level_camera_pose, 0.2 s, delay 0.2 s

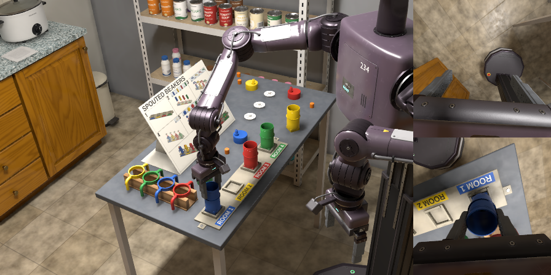R -71 1080 1220, 0 100 0, -75 0 -66, 51. L 251 884 799, 0 100 0, -30 0 95, 110. Base. Camera 1183, -5 58 82, 100 8 0
R482770555500600500425500434051 L563721450500600500470500595110 B500500500

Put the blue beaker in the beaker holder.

R482772555500600500425500434066
